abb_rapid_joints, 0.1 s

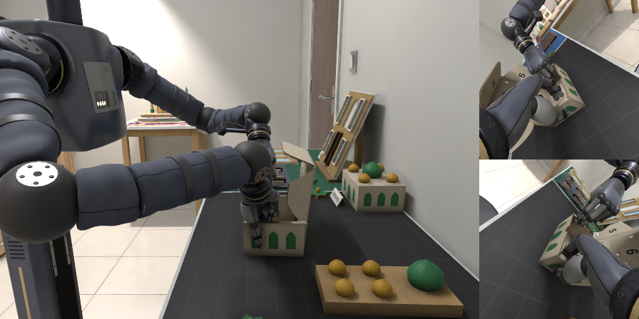R joints 47 45 -61 99 88 -61 -57, 487 -122 39, 13 4 -99, -6 100 3, 3, tips 13 33 124, 17 51 124, 3 51 123, -10 44 56, -22 41 53. L joints 47 36 -58 103 80 -62 -42, 476 37 80, 12 -12 -99, 2 99 -11, 27, tips 17 -28 124, 23 -71 125, 7 -69 124, -10 -42 60, -22 -40 53. Torso joints 677. Base. Camera 532 -797 378, -12 96 -24, 99 11 -2
T_ROB_R: MoveAbsJ [47.1,44.6,-60.8,98.5,87.5,-60.8,-56.7], vmax, fine, tool0;
T_ROB_R: g_MoveTo 3.0;
T_ROB_R: Set_thumb [13.1,33.2,124.0];
T_ROB_R: Set_index [17.0,51.3,124.0];
T_ROB_R: Set_middle [2.6,51.2,123.2];
T_ROB_R: Set_ring [-10.1,43.6,56.2];
T_ROB_R: Set_little [-21.8,40.9,52.7];
T_ROB_L: MoveAbsJ [47.3,35.6,-57.9,103.1,79.8,-61.8,-42.1], vmax, fine, tool0;
T_ROB_L: g_MoveTo 27.2;
T_ROB_L: Set_thumb [16.6,-27.9,123.9];
T_ROB_L: Set_index [23.2,-71.0,124.9];
T_ROB_L: Set_middle [7.5,-69.2,124.4];
T_ROB_L: Set_ring [-10.1,-41.7,60.2];
T_ROB_L: Set_little [-21.8,-40.3,53.3];
Set_torso [676.7];
Set_base [0.0,0.0,0.0];

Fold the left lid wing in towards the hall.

T_ROB_R: MoveAbsJ [46.2,43.6,-61.2,96.1,87.9,-60.1,-58.4], vmax, fine, tool0;
T_ROB_R: g_MoveTo 0.0;
T_ROB_R: Set_thumb [19.3,68.0,108.1];
T_ROB_R: Set_index [19.5,37.4,118.0];
T_ROB_R: Set_middle [5.3,39.5,116.5];
T_ROB_R: Set_ring [-10.1,43.0,56.1];
T_ROB_R: Set_little [-21.7,41.7,51.0];
T_ROB_L: MoveAbsJ [45.4,39.4,-55.8,107.0,81.1,-57.9,-37.9], vmax, fine, tool0;
T_ROB_L: g_MoveTo 28.6;
T_ROB_L: Set_thumb [15.7,-25.5,124.3];
T_ROB_L: Set_index [23.2,-69.6,124.9];
T_ROB_L: Set_middle [6.5,-69.3,124.9];
T_ROB_L: Set_ring [-10.1,-39.4,63.9];
T_ROB_L: Set_little [-21.6,-39.2,56.4];
Set_base [0.1,0.0,0.0];
